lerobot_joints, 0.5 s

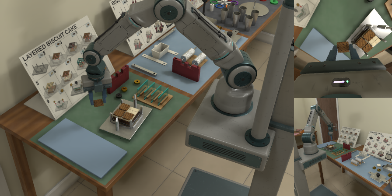R joints -32 39 -14 99 13 43 61, 552 199 925, 0 0 -100, -75 -66 -1, 39. Torso joints 555. Base. Camera -145 1244 1982, 32 -70 -64, -91 -42 1
{"j1.pos": -31.9, "j2.pos": 38.9, "j3.pos": -13.6, "j4.pos": 99.2, "j5.pos": 12.7, "j6.pos": 43.1, "j7.pos": 60.7, "grip.pos": 36, "t1.pos": 554.7, "forward.pos": 0.0, "left.pos": 0.0, "turn_left.pos": 0.0}

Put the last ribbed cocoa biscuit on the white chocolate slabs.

{"j1.pos": -37.0, "j2.pos": 29.0, "j3.pos": -21.8, "j4.pos": 123.8, "j5.pos": 20.8, "j6.pos": 30.8, "j7.pos": 82.6, "grip.pos": 31, "t1.pos": 554.7, "forward.pos": 0.1, "left.pos": 0.0, "turn_left.pos": 0.0}
